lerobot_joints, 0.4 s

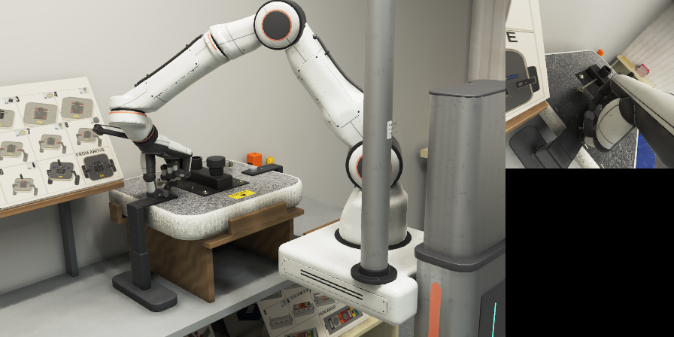R joints -36 28 95 -66 88 97, 591 203 259, 2 -5 -100, 35 -94 5, 8, tips 24 44 154, 25 86 156, 9 63 90, -14 59 81, -31 59 73. Torso joints 542. Base. Camera -692 1026 748, 72 -64 -27, -67 -74 -3
{"j1.pos": -35.8, "j2.pos": 28.1, "j3.pos": 95.0, "j4.pos": -65.7, "j5.pos": 87.9, "j6.pos": 97.3, "grip.pos": 6, "thumb_x.pos": 24.5, "thumb_y.pos": 44.4, "thumb_z.pos": 154.3, "index_x.pos": 25.2, "index_y.pos": 85.6, "index_z.pos": 156.2, "middle_x.pos": 9.4, "middle_y.pos": 62.6, "middle_z.pos": 90.1, "ring_x.pos": -14.4, "ring_y.pos": 58.7, "ring_z.pos": 80.8, "little_x.pos": -30.9, "little_y.pos": 58.7, "little_z.pos": 73.3, "t1.pos": 541.7, "forward.pos": 0.0, "left.pos": 0.0, "turn_left.pos": 0.0}

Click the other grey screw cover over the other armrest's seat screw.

{"j1.pos": -36.5, "j2.pos": 26.9, "j3.pos": 97.3, "j4.pos": -66.4, "j5.pos": 85.9, "j6.pos": 101.0, "grip.pos": 0, "thumb_x.pos": 25.3, "thumb_y.pos": 51.5, "thumb_z.pos": 151.7, "index_x.pos": 26.1, "index_y.pos": 79.3, "index_z.pos": 153.9, "middle_x.pos": 9.4, "middle_y.pos": 64.4, "middle_z.pos": 88.6, "ring_x.pos": -14.6, "ring_y.pos": 59.7, "ring_z.pos": 79.9, "little_x.pos": -30.8, "little_y.pos": 59.6, "little_z.pos": 71.7, "t1.pos": 541.7, "forward.pos": 0.1, "left.pos": -0.1, "turn_left.pos": 0.0}
